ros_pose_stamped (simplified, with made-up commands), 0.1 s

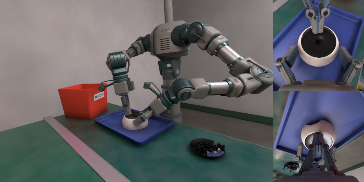R 467 177 60, -10 9 -99, -69 -72 1, 0. L 435 212 30, 47 -66 -59, -81 -58 0, 96. Camera 768 681 264, -56 -80 -19, -81 58 -6
right_pose: {position: {x: 0.4666, y: 0.1766, z: 0.0596}, orientation: {x: -0.926, y: 0.373, z: 0.061, w: 0.021}}
right_gripper: {position: 0.0000}
left_pose: {position: {x: 0.4355, y: 0.2118, z: 0.0296}, orientation: {x: 0.792, y: -0.407, z: 0.405, w: 0.208}}
left_gripper: {position: 0.0959}

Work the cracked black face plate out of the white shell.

right_pose: {position: {x: 0.4674, y: 0.1763, z: 0.0574}, orientation: {x: -0.925, y: 0.373, z: 0.061, w: 0.022}}
right_gripper: {position: 0.0012}
left_pose: {position: {x: 0.4355, y: 0.2117, z: 0.0291}, orientation: {x: 0.792, y: -0.407, z: 0.405, w: 0.209}}
left_gripper: {position: 0.0960}
